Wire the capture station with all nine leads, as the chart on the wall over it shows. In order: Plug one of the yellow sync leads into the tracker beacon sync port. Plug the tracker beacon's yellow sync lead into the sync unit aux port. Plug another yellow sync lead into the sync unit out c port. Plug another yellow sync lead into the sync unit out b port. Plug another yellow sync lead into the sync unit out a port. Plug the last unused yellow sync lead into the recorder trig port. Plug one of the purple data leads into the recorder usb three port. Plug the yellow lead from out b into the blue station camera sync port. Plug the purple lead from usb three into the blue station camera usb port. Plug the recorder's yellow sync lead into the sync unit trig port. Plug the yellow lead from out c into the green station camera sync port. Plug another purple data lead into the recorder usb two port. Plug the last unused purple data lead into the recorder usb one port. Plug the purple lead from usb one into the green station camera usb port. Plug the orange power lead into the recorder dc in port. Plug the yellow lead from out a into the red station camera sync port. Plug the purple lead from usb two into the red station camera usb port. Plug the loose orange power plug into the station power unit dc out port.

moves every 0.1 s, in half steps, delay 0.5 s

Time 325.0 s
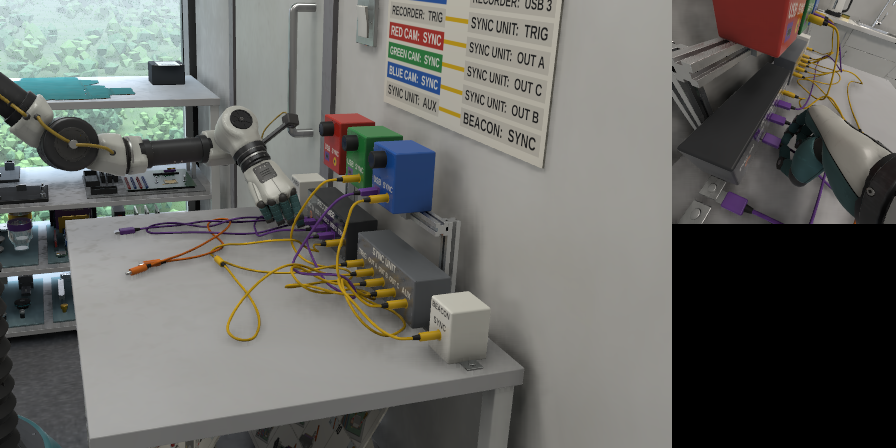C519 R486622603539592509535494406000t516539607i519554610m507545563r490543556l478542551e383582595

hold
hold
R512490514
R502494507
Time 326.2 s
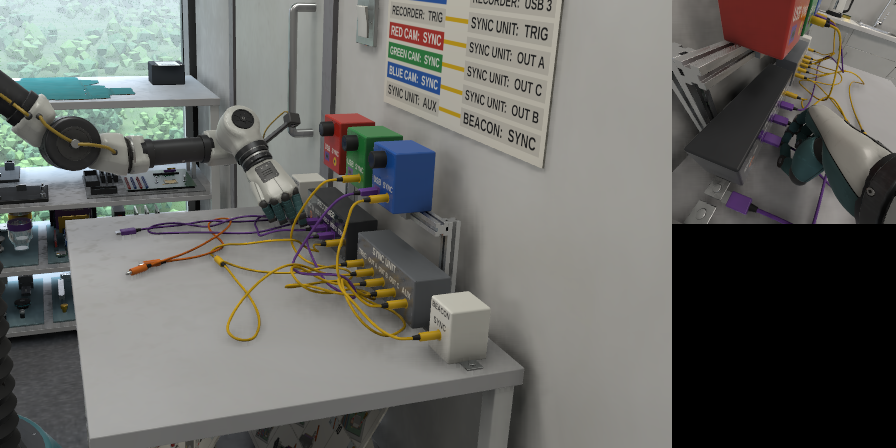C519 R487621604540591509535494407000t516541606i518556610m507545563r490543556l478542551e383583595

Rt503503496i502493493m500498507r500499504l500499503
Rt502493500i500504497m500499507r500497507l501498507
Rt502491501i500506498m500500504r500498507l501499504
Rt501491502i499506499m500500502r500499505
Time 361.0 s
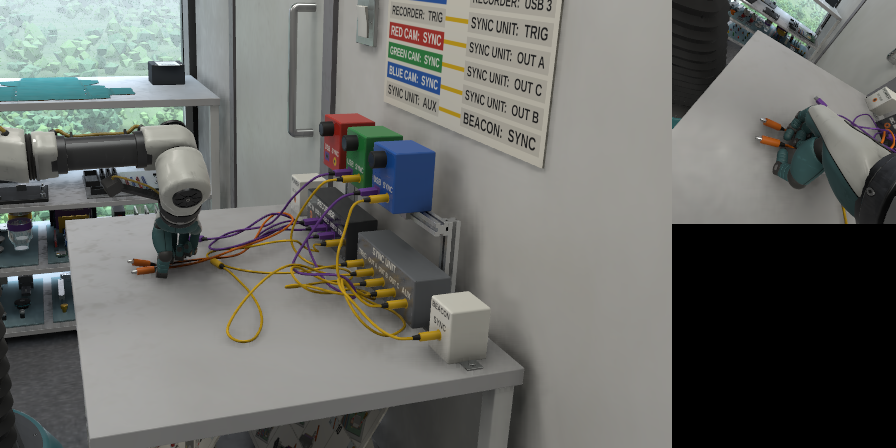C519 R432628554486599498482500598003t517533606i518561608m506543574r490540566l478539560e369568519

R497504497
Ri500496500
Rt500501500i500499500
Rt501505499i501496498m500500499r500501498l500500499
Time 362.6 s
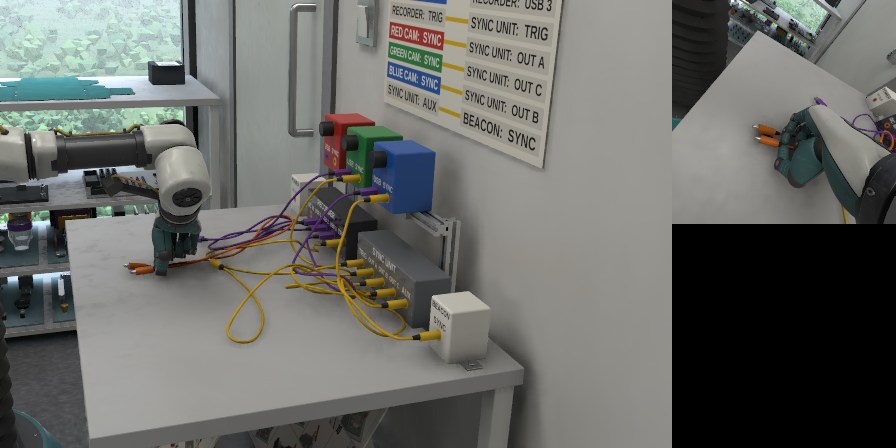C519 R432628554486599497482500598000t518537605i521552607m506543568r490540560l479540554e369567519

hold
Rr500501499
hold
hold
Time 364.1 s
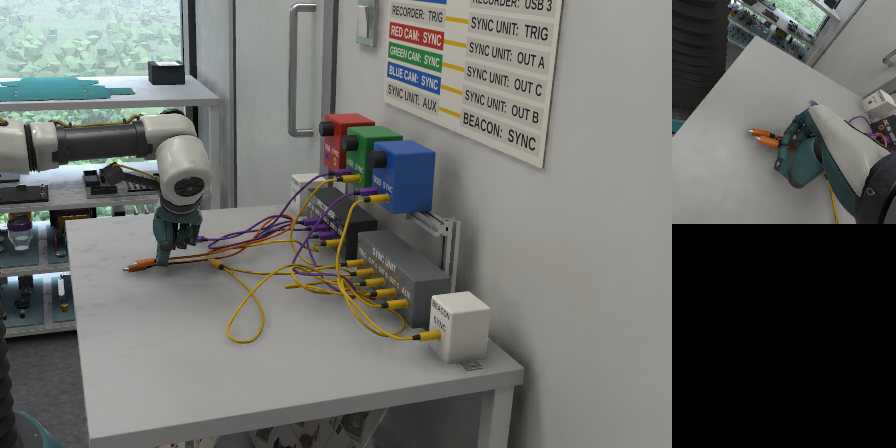C519 R432624554486599497482500598000t518536606i519552608m507544563r490542556l478542551e369565518

R548416568509564508500t501509496i502492495
R547432567509564508500t501510495i502491494
R547450564506562506500t501511494i502490493
R542466560504560504500t502512493i503489492
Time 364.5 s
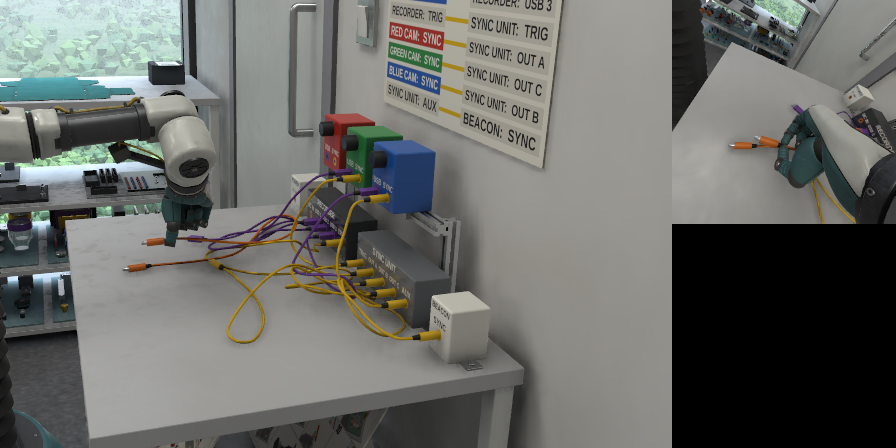C519 R437615559484599502498497600000t518536606i519552608m507545563r490543556l478542551e371561517

R538480559503558500500t502514493i503487492
R534488557501558499500t502514492i503487491
R530498553503556497500
R528504549503558497500
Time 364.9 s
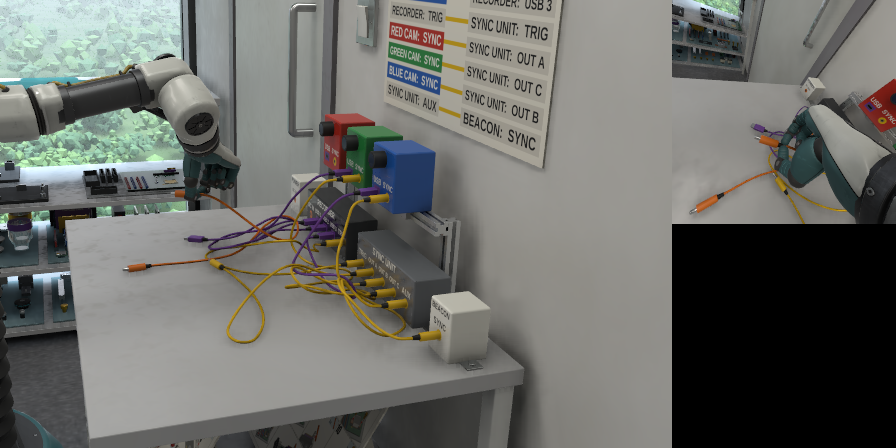C519 R447598574482597517544493589000t518537606i519552608m507545563r490543556l478542551e372558517

R526510539504560498500
R526514533507564498500
R526518525507568498500
R526522519508570500500
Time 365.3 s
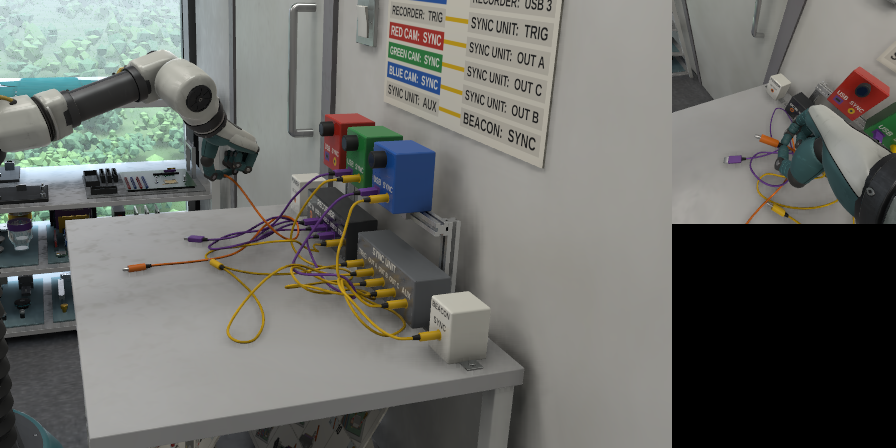C519 R455594584488597523572492569000t518537606i519552608m507545563r490543556l478542551e373565521

R524526512511572503500
R526528508513574504500
R524532506513572504500
R520534508511572505500
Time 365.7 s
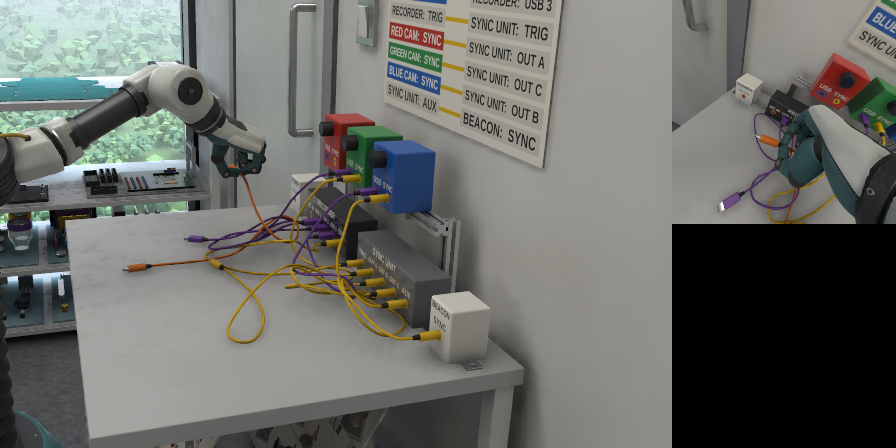C519 R462597593502595530595489529000t518537606i519552608m507545563r490543556l478542551e371584537

R517540511512574508500
R514542514510574507500
R509546520507572507500
R503550525506574506500
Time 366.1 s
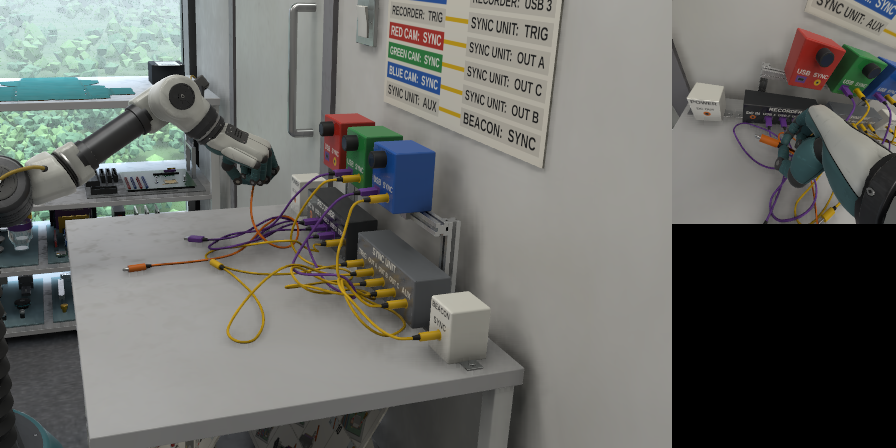C519 R468602595516593534598491480000t518537606i519552608m507545563r490543556l478542551e370596557

R498552537500574503500
R493552545494570500500
R498544548493554499500t502513493i503488492
R511536541493536496500t501509496i502491495m500500499r500500499
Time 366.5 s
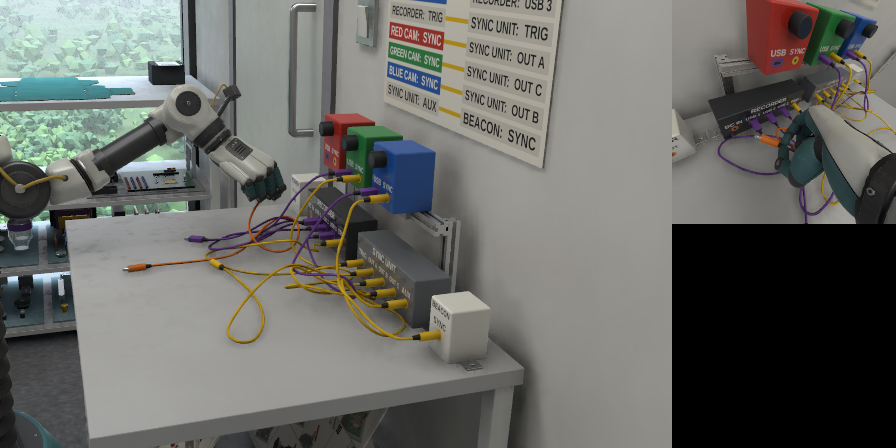C519 R473610598528591531576498435000t518537606i519552608m507545563r490543556l478542551e369599578

R525524526t501507497i502494497
R527516518
R519504507500500500500t501508496i501492495
Rt501507497i499493496
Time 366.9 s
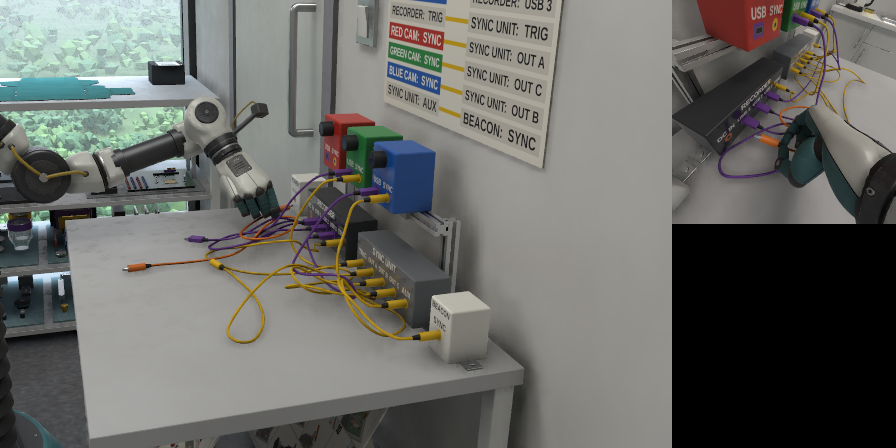C519 R473619603537591517542500409000t518537606i519551608m507545563r490543556l478542551e370596593

hold
Rt500507496
Rm500500501
R498494496
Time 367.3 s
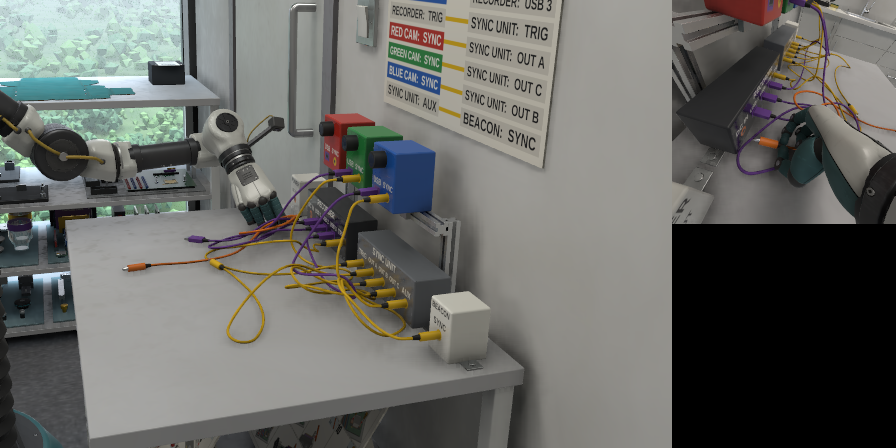C519 R478626610540591508527497404000t518537607i522552608m507545562r490543556l478542551e376587603

R501490487
R504488484500502500500
R505490491
R504494498
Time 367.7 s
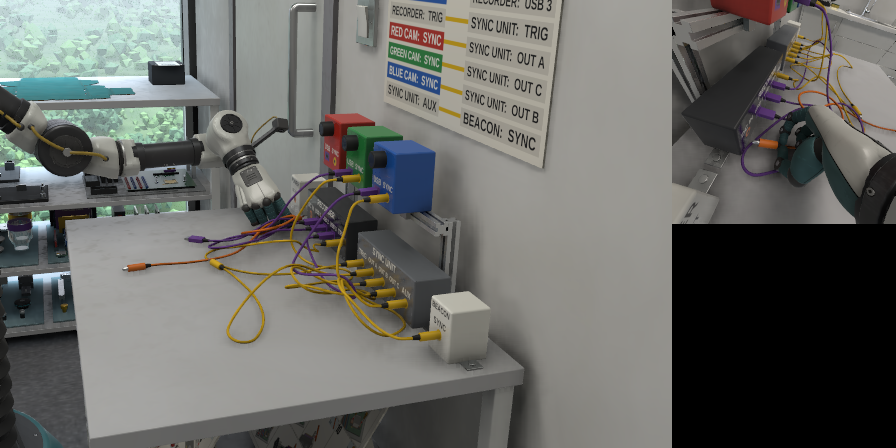C519 R478626610540591508527497404000t518537607i523551608m507545562r490543556l478542551e376587603

hold
Rt501508496i498493495
Rt501510495i498492494
Rt501511494i498491494
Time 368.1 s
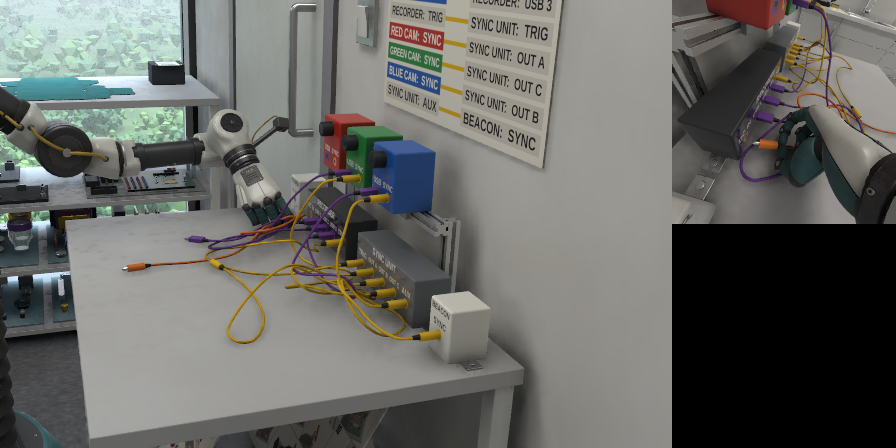C519 R479625608540591508527497404000t518537607i523551608m507545563r490543556l478542551e377586602

Rt501513492i499489492
R501496501t501512494i499490493
R504498501500498500500t502513493i501488492
R507496501t502509496i501492495m500500499
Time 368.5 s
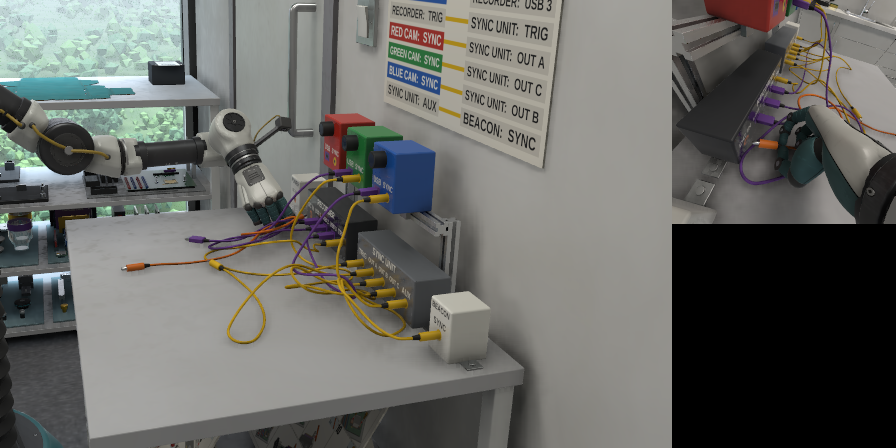C519 R480625608540591508526497404000t518537607i523551608m507545563r490543556l478542551e377586603

R507496504t502508496i501493495
R506496503i501493496
R504494504t502508496i502492495
R503492508t502510495i502491494m500500501
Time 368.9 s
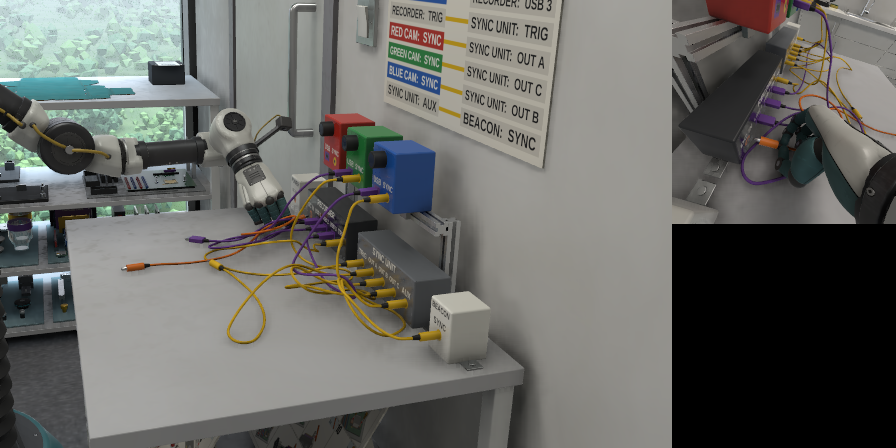C519 R481625608540591508527497404000t517537606i520551608m507545563r490543556l478542551e378585603

R500488511t502511494i502490493
R499486513t503512493i503488492
R499486513t503514492i503487491
R499486513t503515491i503486490
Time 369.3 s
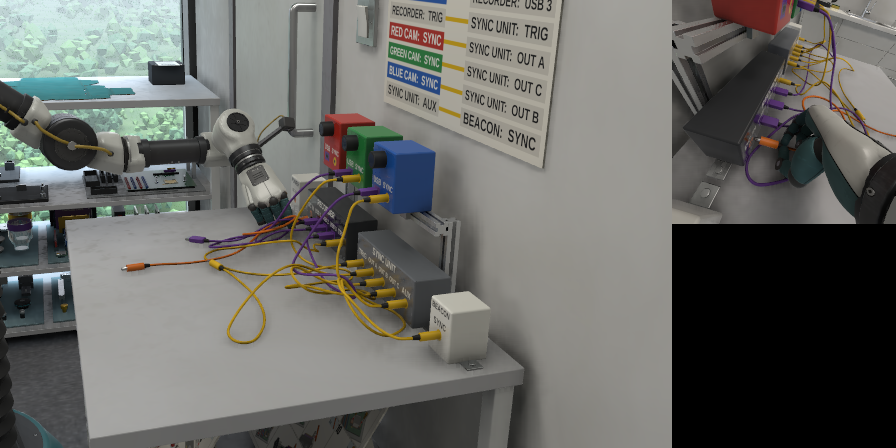C519 R482625608540591508527497404000t517537606i519552608m507545562r490543556l478542551e379583603

R499484513
R499484513
R499484513
R500486511
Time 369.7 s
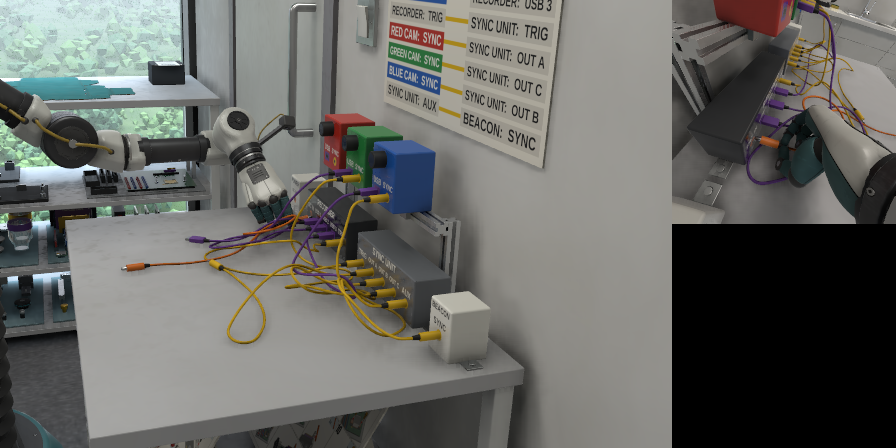C519 R482624609540591508527497404000t516537606i519552608m507545563r490543556l478542551e379583604

R502488510
hold
hold
hold
